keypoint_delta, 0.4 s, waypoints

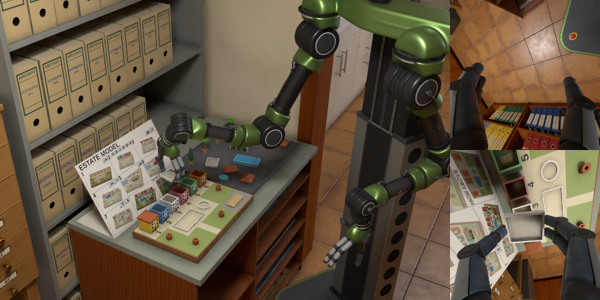R -196 1123 1679, 1 100 0, 76 -1 -65, 55, tips 0 -36 145, 12 36 147, -12 36 147. L 401 1267 1371, -38 90 -22, 79 43 44, 126, tips 0 75 145, 12 -74 147, -12 -74 147. Base. Camera 2095, 0 52 85, 100 0 0

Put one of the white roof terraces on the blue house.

R459572440503499480494500517t500513498i500489499m500490499 L500500500 B500500500
